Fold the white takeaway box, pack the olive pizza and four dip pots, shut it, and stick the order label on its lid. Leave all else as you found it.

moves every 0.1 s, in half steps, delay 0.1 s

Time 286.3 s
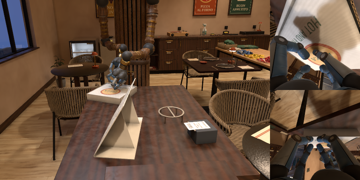C519 R445628716475580445543458420024t500478679i522501678m500522679r478500679e413567848 L452636661461592508587539470016t500502679i534500632m500466632r466500632e527576748

R420460499508482503500 L520444504492472501500
R421468483509474507500 L524454505490466501500
R424472473509468509500 L526458505490466501500t500499499
R425476469509466509500 L526460505490466501500
R425476469509468509500 L526460503490464501500
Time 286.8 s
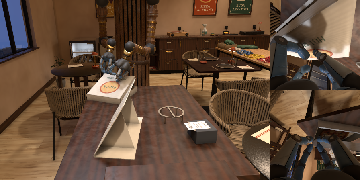C519 R424617713484583447561466429024t500478679i522501678m500522679r478500679e405566849 L458621661461592490592538492015t500500679i534500632m500466632r466500632e531578761

R423476469509468509500 L526458503490464501500
R423474469509466509500 L526458503490464501500
R425476469509466509500e474512459 L526460505488464501500
R425476469509466509500 L524462505488466501500
R425476469509466509500 L518474502492476501500
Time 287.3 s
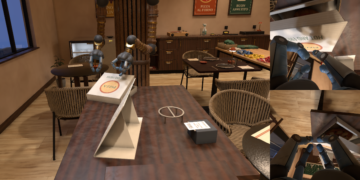C519 R403611704494587451583477450024t500478679i522501678m500522679r478500679e399569839 L466609661468589468590539520015t500500679i534500632m500466632r466500632e534579772

R425476469509468509500 L508490501
R448484478505478507500
R481494492
hold
hold
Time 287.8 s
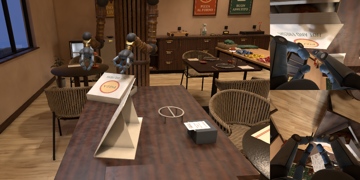C519 R390606698499589455593484467024t500478679i522501678m500522679r478500679e399573829 L467606661470588464588540526015t500500679i534500632m500466632r466500632e535579773

R533522526504500498500 L490510497502512500500
R567542548508500497500 L479520490506526501500
R578546557508500497500 L473522487508532501500
R576544555506502497500 L473520487508532501500
R570540544501508494500 L475520489506532501500
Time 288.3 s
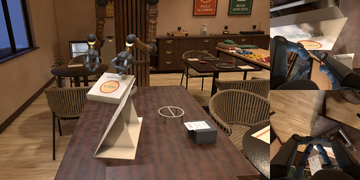C519 R403614708500591459592484465024t500478679i522501678m500522679r478500679e396568840 L462610659464590474591540510015t500500679i534500632m500466632r466500632e532578764

R561534531493516493500 L475520489506532501500
R552528520487522494500 L473522489508532501500
R547524513483528494500 L473522487508532501500
R543524509481530494500 L473520487506532501500
R543524509480530496500 L473520489506532499500
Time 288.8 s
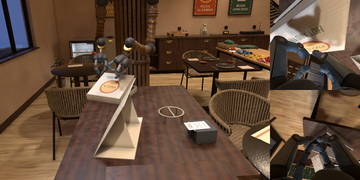C519 R418622714496587451583475450024t500478679i522501678m500522679r478500679e400564851 L454616655458591492590540485015t500500679i534500632m500466632r466500632e528576751

R545522509478530496500 L473522489506532499500
R545522509478530496500 L475522489506528501500
R545522509478530496500 L488526499506516501500
R545522509478530496500 L501530510
R547524509480530496500 L508532517502500498500
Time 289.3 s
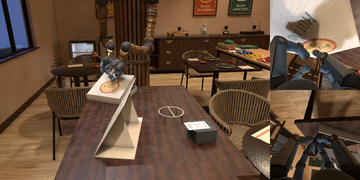C519 R431628715481575437562459433024t500478679i522501678m500522679r478500679e414561859 L449623654459591507585541467015t500500679i534500632m500466632r466500632e524573741

R547524507480530496500 L508532519502498496500
R555524498482524496500e542506489 L508530517504498496500
R564526487486518496500e502524462 L508530517504498496500
R573530474492510497500e489538436 L506524515502498496500
R583532463498504498500e491544417 L503520512
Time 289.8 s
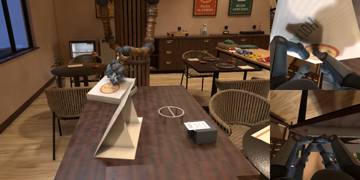C519 R445634714471567432547448429024t500478679i522501678m500522679r478500679e422565852 L451630658461592509586540469014t500500678i534500632m500466632r466500632e525574744

R584534453504502498500e503544406 L503516508
R574534448506500497500 L505516509t500501501
R544522467
hold
R502502504502498498500
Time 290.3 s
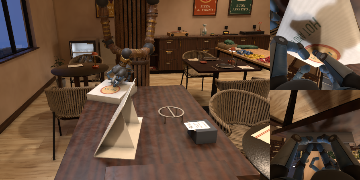C519 R462641703470569434545449427024t500478679i522501678m500522679r478500679e424573834 L452634660462592510587539470014t500500679i534500632m500466632r466500632e526575746

hold
L500502502
L500510502
L500518502
L500520502t500501500
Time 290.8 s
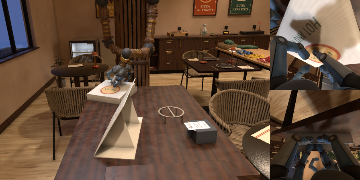C519 R462641704471569434545449427024t500478679i522501678m500522679r478500679e424573834 L452635660462592510587539470015t500500679i534500632m500466632r466500632e526575746

L502520502
L502520504
L502518504
L501512506
L503506508
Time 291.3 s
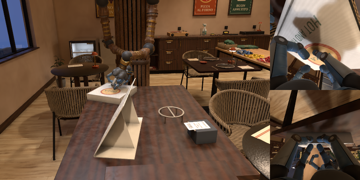C519 R462641704471569434545449427024t500478679i522501678m500522679r478500679e424573834 L452640661462592510587539470015t500500678i534500632m500466632r466500632e526575747

L505504513
L505502513
hold
hold
hold
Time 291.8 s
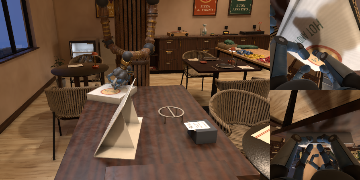C519 R462641704471569434545449427024t500478679i522501678m500522679r478500679e424573834 L453640662462592509587539470014t500499678i534500632m500466632r466500632e527576749

L500500502
L502496504t500502502
L502494504
L502494504t500500499
L502492504t500500499
L500490502t500499499
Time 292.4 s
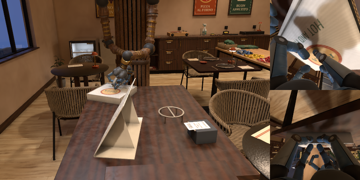C519 R462641704471569434545449427024t500478679i522501678m500522679r478500679e424573834 L453638663462592509587539470015t500500679i534500632m500466632r466500632e527576749

L500488502
L500488502
hold
hold
hold
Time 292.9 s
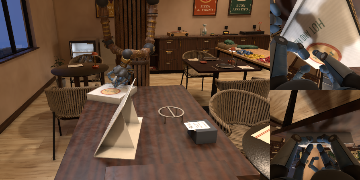C519 R462641704471569434545449427024t500478679i522501678m500522679r478500679e424573834 L453636663462592509587539470015t500500679i534500632m500466632r466500632e527576749

R468478521502500498500 L504468500498494500500
R437456541506502497500 L510438501496486500500
R424446548509502495500 L516438502494478501500
R421446541510500497500 L522454502492470501500
R418448531512498497500 L524462499490466501500
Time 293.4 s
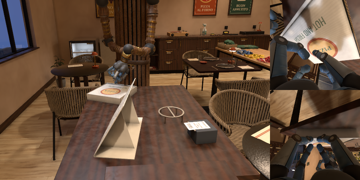C519 R449632711473574438543452424024t500478679i522501678m500522679r478500679e421567849 L455625663461592501590539480015t500500679i534500632m500466632r466500632e529577755

R419450523512496497500 L524466499490466501500
R423458507512488501500 L522466498490466501500
R424468492511480505500 L522464498490466501500
R426472478511472507500 L522464498490466501500
R427474472511468507500 L522466498490466501500
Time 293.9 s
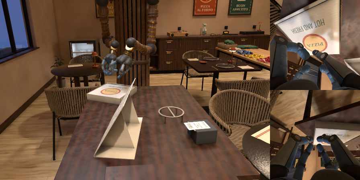C519 R428620713480580444554461425024t500478679i522501678m500522679r478500679e414565853 L462614661463591479592539506015t500500679i534500632m500466632r466500632e533579766

R429476472511468509500 L522466498488466501500
R429476472511468509500 L520468500490468501500
R429476472511468509500 L512480499494480499500
R429474470511468509500
R429474470511468509500 L502502500
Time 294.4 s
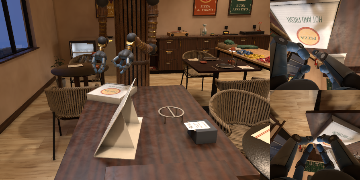C519 R408613705491585448577473443024t500478679i522501678m500522679r478500679e406569843 L467606660470588464588540526015t500500679i534500632m500466632r466500632e534579772

R429476470511468507500
R429476472511468507500
R434478475509468509500
R462486484505480507500
R489496495
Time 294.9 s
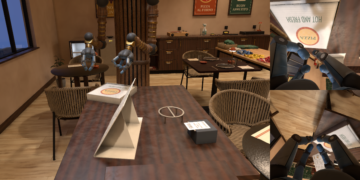C519 R390606697499589455593484467024t500478679i522500678m500522679r478500679e405574827 L467606660470588464588540526015t500500679i534500632m500466632r466500632e534579772

hold
hold
L500500502
hold
Lt500506503i501500505m500499505r499500505
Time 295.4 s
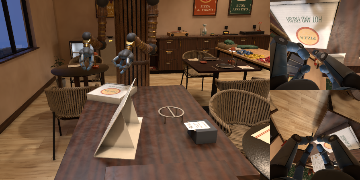C519 R390606697499589455593484467024t500478679i522500678m500522679r478500679e405574827 L467606660470588464588540526015t500500679i534500632m500466632r466500632e534579772

Lt500533511i512500525m500489525r488500525
Lt500571511i540500544m500460544r460500544
Lt500585502i560500540m500441540r440500540
Lt500576489i557500521m500443521r443500521
hold
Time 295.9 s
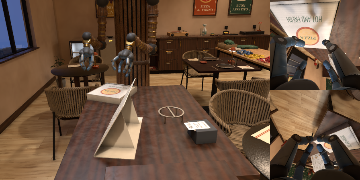C519 R390606697499589455593484467024t500478679i522501678m500522679r478500679e405574827 L467606660470588464588540526141t500579689i582500679m500419679r419501679e534579772

Li519500498m500480498r481499498
hold
hold
Lr498500500
hold
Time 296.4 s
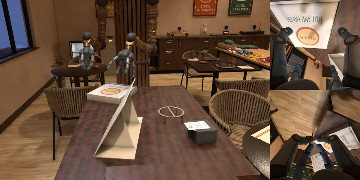C519 R390606697499589455593484467024t500478679i522500678m500522679r478500679e405574827 L467606660470588464588540526195t500610679i609500679m500391679r391500679e534579772

hold
Rt500503500i500500501r500500501
Rt500515498i502501504m500500502r501501502
Rt500535491i503503506m500507508r493502508
Rt500543483i508504509m499509509r492503508
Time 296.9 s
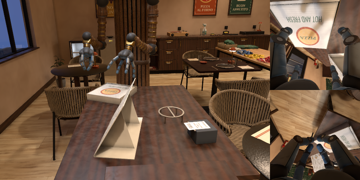C519 R390606697499589455593484467011t500494677i524502683m500524683r476501683e405574827 L467606660470588464588540526195t500610679i609500679m500390679r390500679e534579772

Rt500535482i506504506m499510508r490503507
Ri500502502m499502503r497502503
Ri501501501m500499501
Rt500502498i501500500m500501500r502500499
Rt500497502i494498491m500489490r509499490
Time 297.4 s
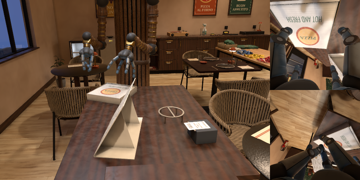C519 R390606697499589455593484467000t500526662i531505689m499536691r468504689e405574827 L467606660470588464588540526195t500610679i609500679m500390679r390500679e534579772

Rt500488509i496496471m501491470r505497471
Rt500482512i500496452m501499450r501497452
Rt500476515i511497455m501504454r488497455
Ri513498473m501500463r487499473
Rt500488506m500504489
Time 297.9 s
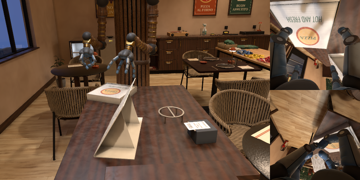C519 R390606697499589455593484467009t500503677i529500635m500531638r470500635e405574827 L467606660470588464588540526195t500610679i609500679m500390679r390500679e534579772

Rt500497502i505500497m500503496r496500497
Rm500501497
Rr499500499 B502502497
B507510488
B515520474
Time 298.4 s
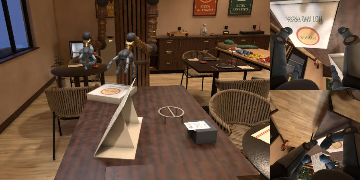C519 R389606697498589455593484466014t500500679i534500632m500534632r466500632e407574827 L466606659470588464588540524195t500610679i609500679m500390679r390500679e535579769

B523529461
B530537451
B535543444
B539546438
B540547435
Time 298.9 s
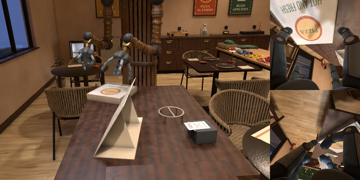C519 R386606695490589456584484449014t500500679i534500632m500534632r466500632e428574819 L454606643463588471591540507195t500610679i609500679m500390679r390500679e543579739

B539547436
R500502502 B537545440
B533540447
B527533456
B519524467
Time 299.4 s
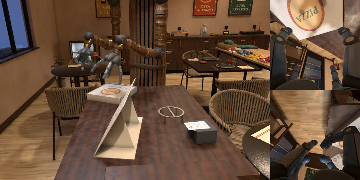C519 R382606693480589460571485432014t500500679i534500632m500534632r466500632e449574806 L438606628458588480591540488195t500610679i609500679m500390679r390500679e544579703

B511514480
hold
hold
hold
hold
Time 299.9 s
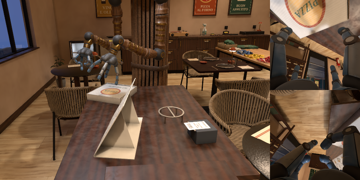C519 R381606695479589460569484429014t500500679i534500632m500534632r466500632e452574804 L434606628458588481590540484195t500610679i609500679m500390679r390500679e544579698

hold
hold
hold
hold
R502504502 L502504502
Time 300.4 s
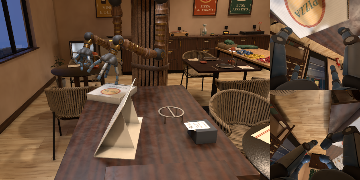C519 R381606694479589460569484429014t500500679i534500632m500534632r466500632e452574804 L434606627457588481590540485195t500610679i609500679m500390679r390500679e544579697

R502514500e500514500 L502514500e500514500
R502530500e500532498 L502530500e500532500
R502544502e500542500 L502544500e500542500
R500548502e500542502 L500550502e502542502
R502548500e500540502 L502548502e502542502
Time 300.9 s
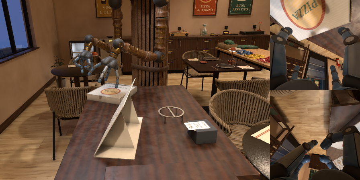C519 R381615694479589460569484429014t500500679i534500632m500534632r466500632e452582804 L434615627457588481590540485195t500610679i609500679m500390679r390500679e544587698

R502538500e500542498 L502538500e500540498
R502522502e500530498 L502520500e498530498
hold
hold
R502500500
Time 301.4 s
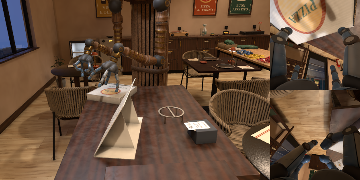C519 R381620694479589460569484429014t500500679i534500632m500534632r466500632e452588804 L434620627457588481590540485195t500610679i609500679m500390679r390500679e544593697

hold
Lt500498500i499500500m500501500
L529502495500492498500t500493500i493500500m500507500r506500500
L572502486502480496500t500488500i488500500m500512500r512500500
L601500481504474496500t500489500i488500500m500512500r511500500
L609502480504472496500t500492500i488500500m500512500r511500500
